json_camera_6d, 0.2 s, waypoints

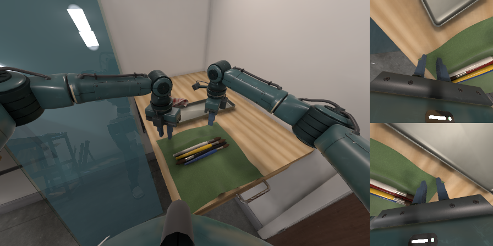R 113 -12 610, 0 75 66, 37 -62 69, 24. L -73 44 548, 0 75 66, 94 23 -26, 25. Base. Head -2 42. Camera 1250, 0 -74 -67
{"right": {"position": [0.113, -0.012, 0.610], "rotation": [-0.930, -0.241, 0.276, 0.366, -0.619, 0.695], "gripper": 0.024}, "left": {"position": [-0.073, 0.044, 0.548], "rotation": [0.345, -0.620, 0.705, 0.939, 0.228, -0.258], "gripper": 0.025}, "base": [0.000, 0.000, 0.000], "head": [-0.035, 0.731]}

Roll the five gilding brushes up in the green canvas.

{"right": {"position": [0.114, -0.012, 0.612], "rotation": [-0.862, -0.335, 0.381, 0.507, -0.573, 0.644], "gripper": 0.027}, "left": {"position": [-0.075, 0.045, 0.550], "rotation": [0.194, -0.649, 0.736, 0.981, 0.127, -0.146], "gripper": 0.025}, "base": [0.000, 0.000, 0.000], "head": [-0.029, 0.731]}
